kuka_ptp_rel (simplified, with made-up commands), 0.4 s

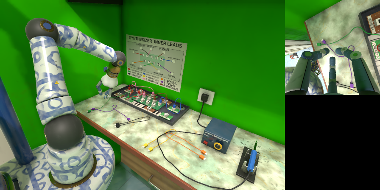R joints -84 37 -72 114 64 74 27, 374 296 985, -15 40 -90, 70 -60 -38, 21, tips 0 -18 147, 16 9 147, -16 9 147. Torso joints 524. Base. Camera -34 -445 1427, 61 63 -47, 73 -68 3

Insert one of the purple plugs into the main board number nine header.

PTP_REL {A1 5.99, A2 3.62, A3 7.56, A4 3.21, A5 6.86, A6 5.62, A7 4.36}
GRIP(21.1)
